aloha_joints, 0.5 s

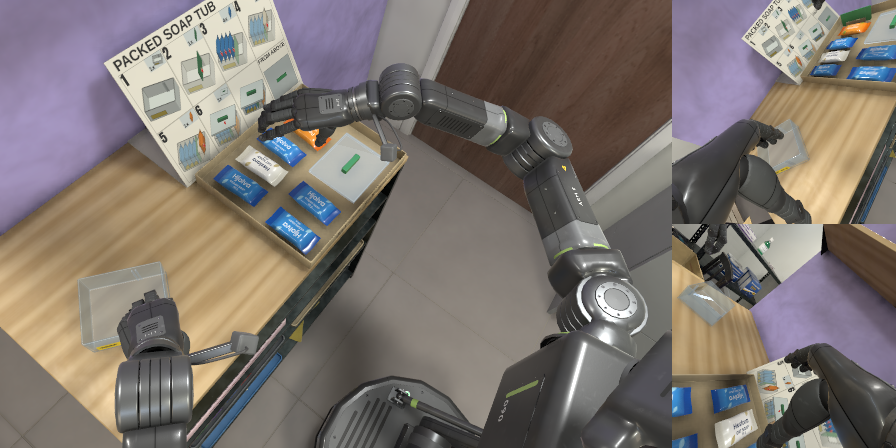R joints 83 60 -63 92 85 -47 -16, 620 -285 1052, 44 6 -90, 67 64 37, 96, tips 15 -12 123, 21 106 124, 4 106 125, -13 107 122, -28 104 102. L joints 99 40 -78 92 82 -70 18, 567 124 1030, -1 1 -100, -82 58 1, 96, tips 15 12 123, 21 -106 124, 4 -106 125, -13 -107 122, -28 -104 102. Torso joints 250. Base. Camera 357 189 1733, 13 -46 -88, -86 -49 13
[1.720, 0.691, -1.360, 1.601, 1.436, -1.216, 0.320, 1.00, 0.015, 0.012, 0.123, 0.021, -0.106, 0.124, 0.004, -0.106, 0.125, -0.013, -0.107, 0.122, -0.028, -0.104, 0.102, 1.457, 1.050, -1.094, 1.603, 1.482, -0.823, -0.285, 1.00, 0.015, -0.012, 0.123, 0.021, 0.106, 0.124, 0.004, 0.106, 0.125, -0.013, 0.107, 0.122, -0.028, 0.104, 0.102, 0.250, 0.000, 0.000, 0.000]

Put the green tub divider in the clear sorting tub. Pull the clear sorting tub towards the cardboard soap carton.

[1.717, 0.692, -1.361, 1.601, 1.435, -1.213, 0.319, 1.00, 0.015, 0.012, 0.123, 0.021, -0.106, 0.124, 0.004, -0.106, 0.125, -0.013, -0.107, 0.122, -0.028, -0.104, 0.102, 1.621, 1.028, -1.242, 1.490, 1.623, -1.148, -0.202, 1.00, 0.015, -0.012, 0.123, 0.021, 0.106, 0.124, 0.004, 0.106, 0.125, -0.013, 0.107, 0.122, -0.028, 0.104, 0.102, 0.251, 0.000, 0.000, 0.000]
